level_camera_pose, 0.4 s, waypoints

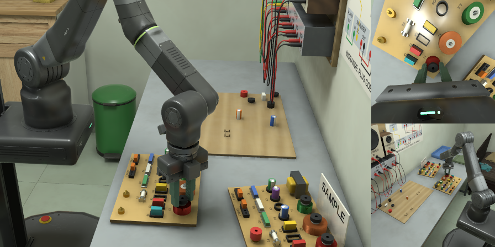R -1 687 956, 0 100 0, 81 0 59, 31. Base. Camera 735, 0 46 89, 100 -1 0
R500672489500600500581500559031 B500500500

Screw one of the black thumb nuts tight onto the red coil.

R500672489499600500580500560018
